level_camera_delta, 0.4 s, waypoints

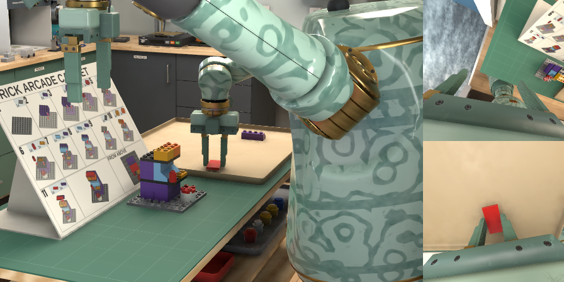R 13 478 1649, 1 100 0, 99 -1 -15, 31. L -183 193 1063, 0 100 0, 20 0 98, 110. Base. Camera 499, 0 25 97, 100 -1 0

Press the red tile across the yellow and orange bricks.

R500467500500500500469 L500500500 B500500500
